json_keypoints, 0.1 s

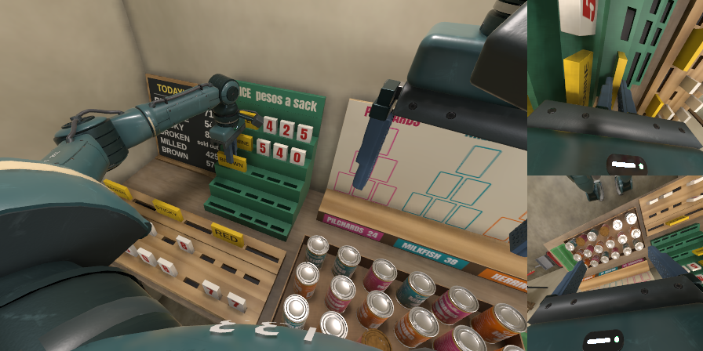R 288 3 471, 0 0 -100, 0 100 0, 110. L 513 447 171, 1 0 -100, -99 -17 -1, 11. Base. Head 34 43. Camera 98 47 624, 61 41 -68, 56 -83 0
{"right": {"points": [288.0, 2.7, 590.8, 288.1, -62.2, 470.8, 288.0, 67.8, 470.8]}, "left": {"points": [512.7, 446.4, 291.2, 498.1, 444.1, 171.1, 528.8, 449.3, 171.3]}, "base": [0.0, 0.0, 0.000], "head": [0.599, 0.749]}

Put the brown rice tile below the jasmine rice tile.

{"right": {"points": [288.3, 2.8, 590.8, 288.3, -62.2, 470.7, 288.2, 67.8, 470.8]}, "left": {"points": [512.9, 446.2, 290.4, 492.9, 443.3, 170.3, 534.4, 450.5, 170.6]}, "base": [-0.1, 0.0, 0.000], "head": [0.598, 0.748]}
